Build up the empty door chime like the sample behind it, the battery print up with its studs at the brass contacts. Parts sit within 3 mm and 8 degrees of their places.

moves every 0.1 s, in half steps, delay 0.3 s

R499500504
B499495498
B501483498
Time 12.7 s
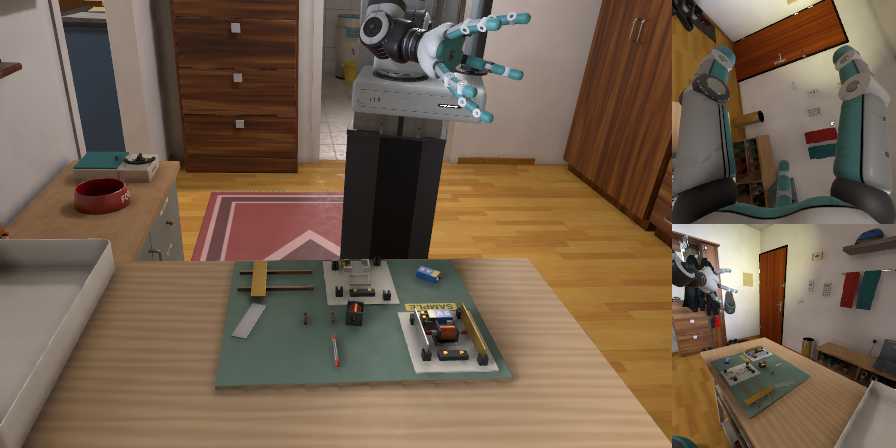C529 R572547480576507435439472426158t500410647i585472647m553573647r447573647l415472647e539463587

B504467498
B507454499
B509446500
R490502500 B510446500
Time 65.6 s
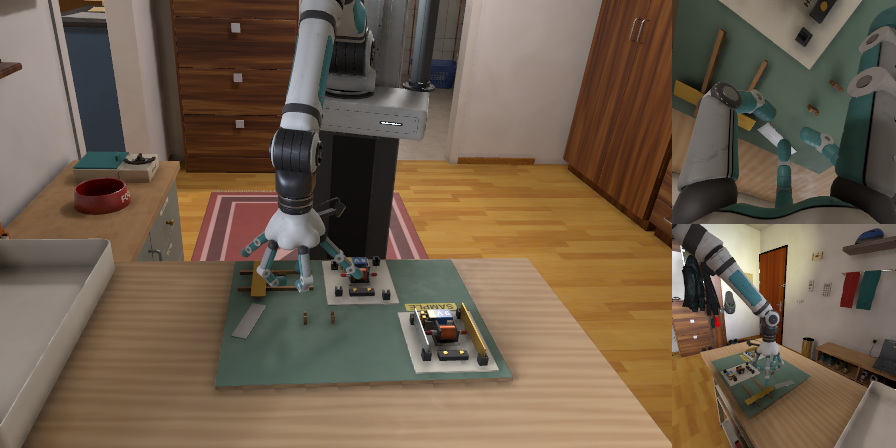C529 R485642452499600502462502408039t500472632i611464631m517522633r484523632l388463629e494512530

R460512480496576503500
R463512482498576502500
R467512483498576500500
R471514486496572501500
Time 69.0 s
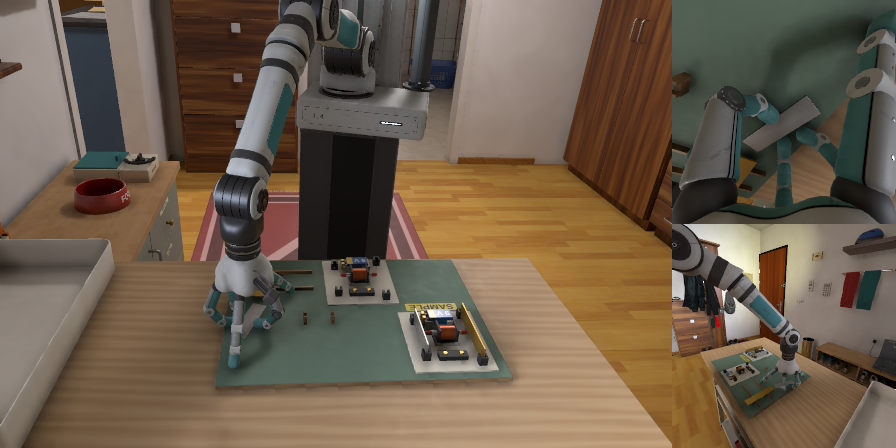C529 R467657440500600500405500532029t500478633i610465632m513518633r487519633l388463629e485532522

Ri497501503m499498499
Rt500503499i495501504l506502505
Ri494502505l506502505
Ri493502505m499497498l506502505
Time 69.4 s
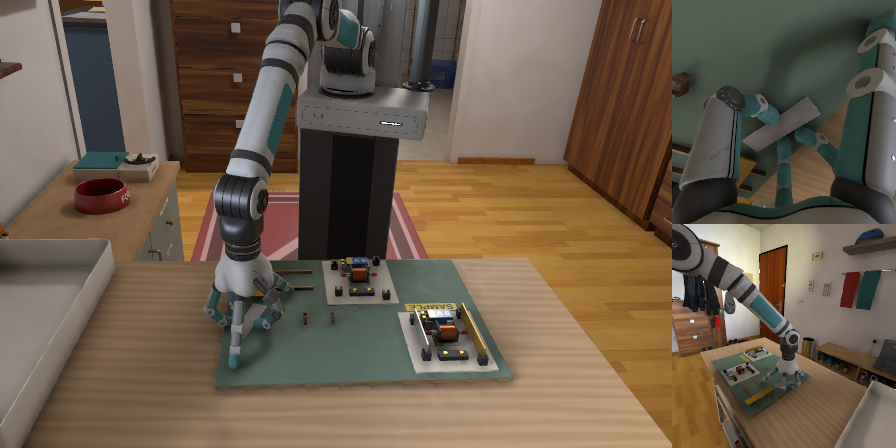C529 R467657440500600500405500532029t500478632i609465633m512518632r487519632l391465633e485532522

Rt500504498r502496498l506502505
Ri494502505l506502505
R499500504
R499482504
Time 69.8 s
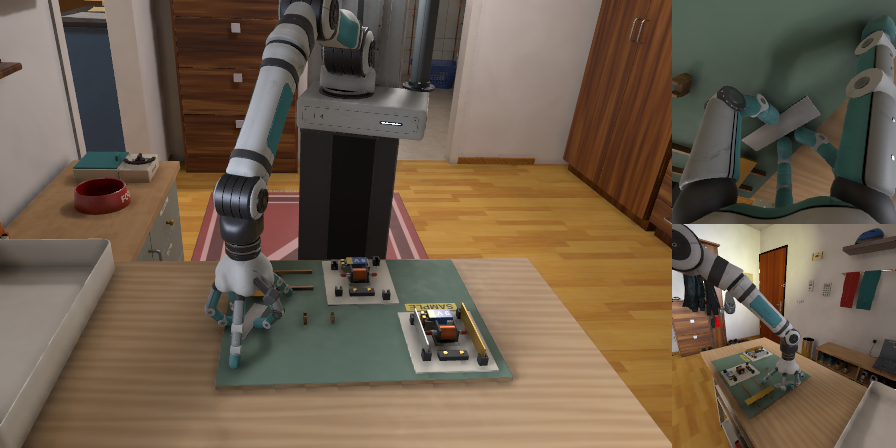C529 R467657440500600500405500532028t500478632i606466635m512518632r487518632l393466634e485531522

R499460508500496502500i494502504r500497499l506502505
R510440523500488500500
R521434543500478500500i497501502
R533450565500474500500i495501503
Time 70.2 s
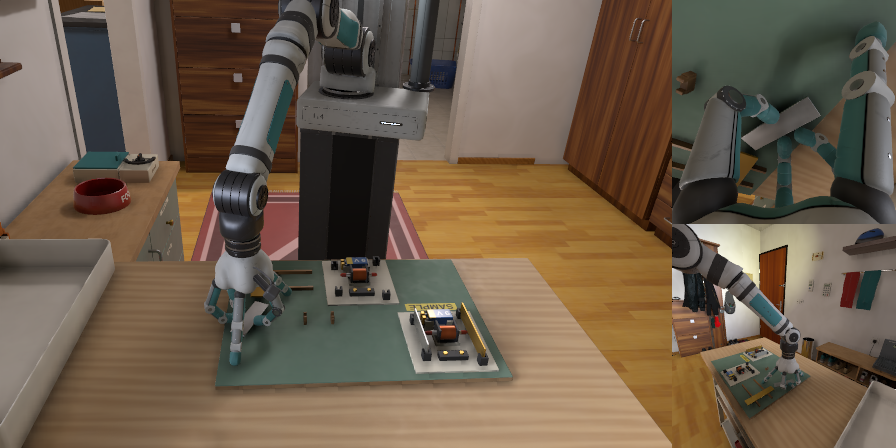C529 R467653440500600500405500531027t500478633i601467639m512518632r488518632l398467638e485528523

R542474584500474500500
R548500593500474500500
R548516593500476500500
R542530582502478500500i498501501m501496499
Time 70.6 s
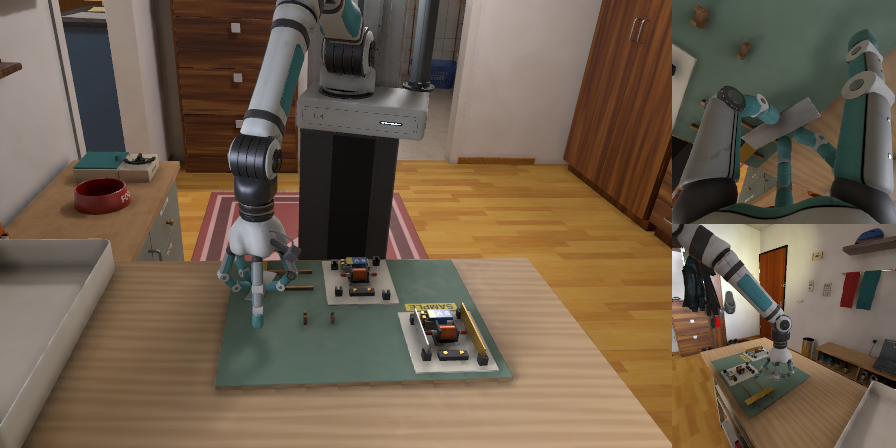C529 R474643453499600499401500514027t500478633i596469642m512518632r488518632l401468641e489512531

R533538565502480498500
R522538545502482498500
R510530527500488500500t500505497i498501501
R504516512500494500500
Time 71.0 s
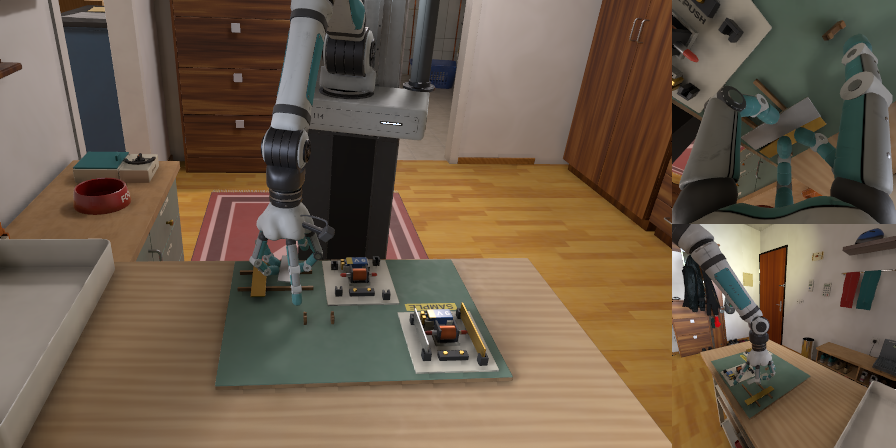C529 R483648470499600499400499497028t500478633i594469643m512517632r488518632l401468641e493505536

hold
R499500504
Ri498500501
hold
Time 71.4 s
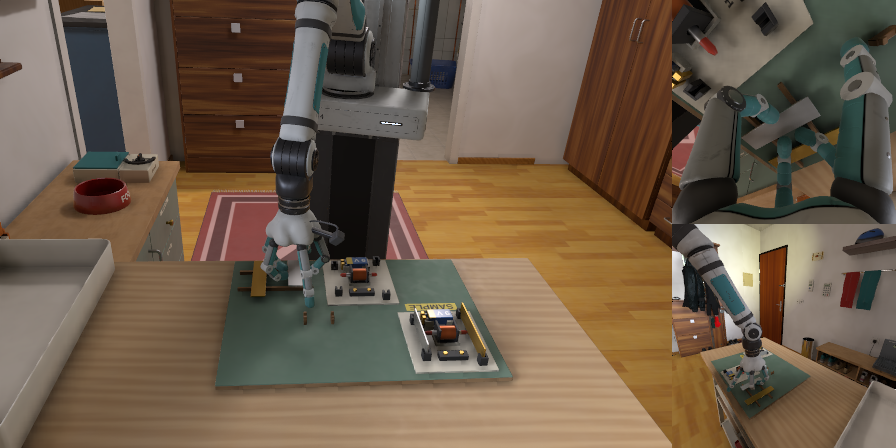C529 R485652473499600499400499491028t500478633i592470644m512517632r488518632l401468641e494506535

hold
R498508500
R498516500
R498516502
R498512502
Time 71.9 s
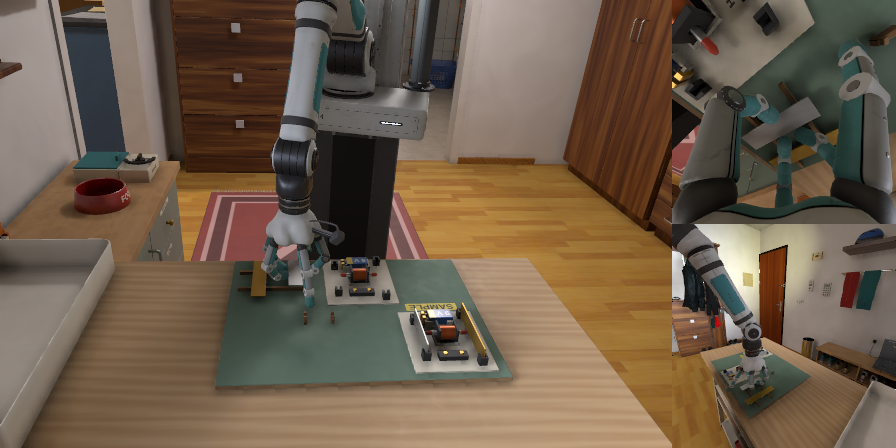C529 R485652473499600500400499491028t500478633i591470645m512517632r488518632l401468641e494506535

Rt500505496r499498500
Rt500504497m501497499
R498504502t500501499m500499499r500499499l499500500
Rt500499501m500500499r500500499
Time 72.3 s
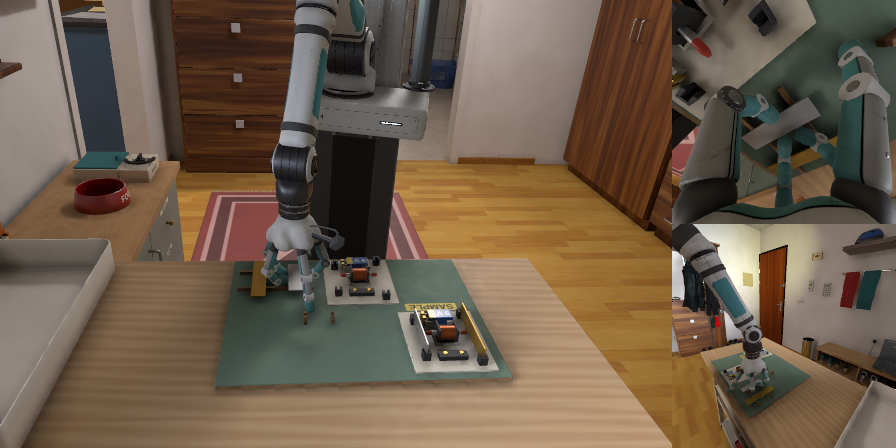C529 R485655473500600499400499491028t500478633i591470645m512517632r488518632l401468641e493507534

Rm500501500
Rt500498500m501501500r499501500
Rm501502500r499502500l501500501
Rt500496499m502503500r498503500l500500501
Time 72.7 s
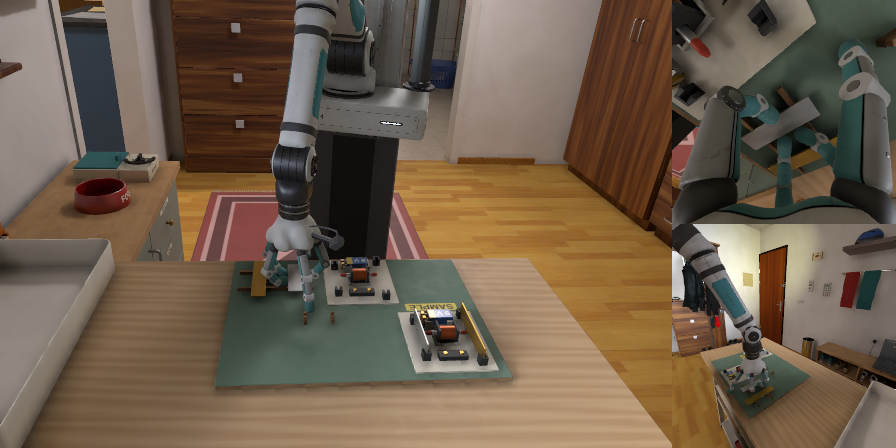C529 R485655473500600499400500491028t500477633i591470645m512518632r488518632l402468641e493507534

Rt500497500m502503500r498503500
hold
hold
hold
hold
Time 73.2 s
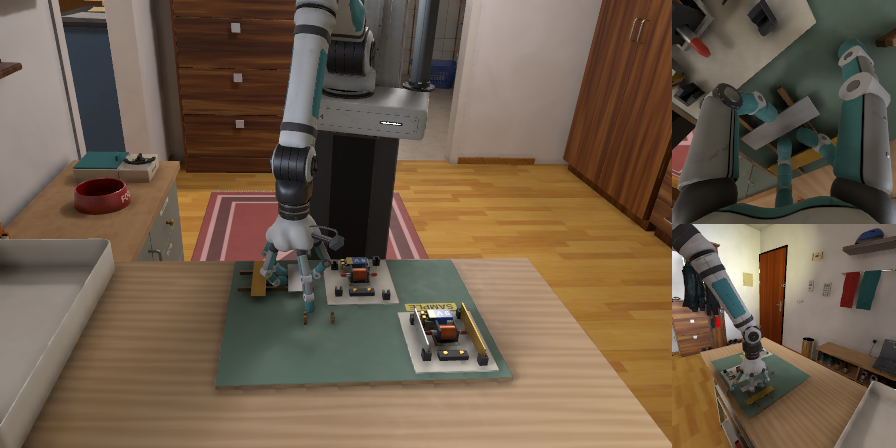C529 R485655473500600499400500491036t500473633i591470645m514521632r485521632l402469641e493507534

R496482503
R496460503
R492444503i506498497l495498496
R488438504i513496492m501500500l494498496
R484446503i516495489r499500501l490496492
